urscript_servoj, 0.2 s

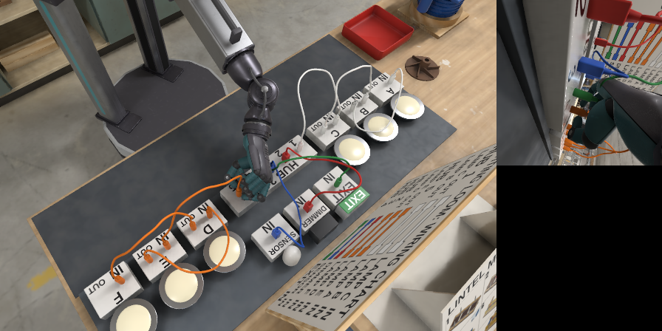R joints 26 71 208 -80 -42 24, 673 -489 56, -32 -83 -45, 93 -37 2, 6, tips 17 30 103, 18 67 105, 6 34 81, -9 31 75, -18 31 65. Torso joints 685. Base. Camera 847 -764 769, -22 43 -87, 88 48 1
servoj([0.4591, 1.2381, 0.208, -1.3979, -0.7368, 0.4201])
rq_move(239)
set_thumb([0.017, 0.030, 0.103])
set_index([0.018, 0.067, 0.105])
set_middle([0.006, 0.034, 0.081])
set_ring([-0.009, 0.031, 0.075])
set_little([-0.018, 0.031, 0.065])
set_torso([0.685])
set_base([0.000, 0.000, 0.0000])

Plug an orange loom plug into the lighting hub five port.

servoj([0.4580, 1.2370, 0.208, -1.4068, -0.7400, 0.4230])
rq_move(225)
set_thumb([0.018, 0.027, 0.104])
set_index([0.017, 0.070, 0.106])
set_middle([0.006, 0.035, 0.084])
set_ring([-0.008, 0.032, 0.078])
set_little([-0.018, 0.032, 0.070])
set_base([0.000, 0.000, -0.0001])
